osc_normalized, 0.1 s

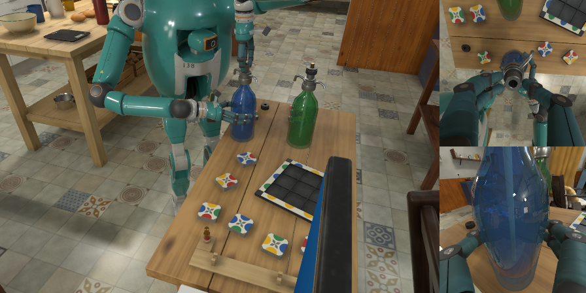R 412 87 109, 9 98 -18, 100 -9 0, 86, tips 0 -53 145, 12 50 146, -12 50 146. L 409 85 290, 1 6 -100, 79 -61 -3, 30, tips 0 24 146, 12 -23 146, -12 -23 146. Base. Camera 1368 -351 708, -76 28 -59, 34 94 1

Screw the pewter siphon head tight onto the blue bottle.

[0.000, 0.000, 0.000, 0.000, 0.000, 0.000, -0.12, 0.000, 0.000, 0.000, 0.000, 0.000, 0.000, 0.000, 0.000, 0.000, 0.001, 0.006, -0.003, -0.014, -0.014, 0.352, 0.53, 0.000, 0.000, 0.000, 0.000, 0.000, 0.000, 0.000, 0.000, 0.000, 0.000, 0.000, 0.000]
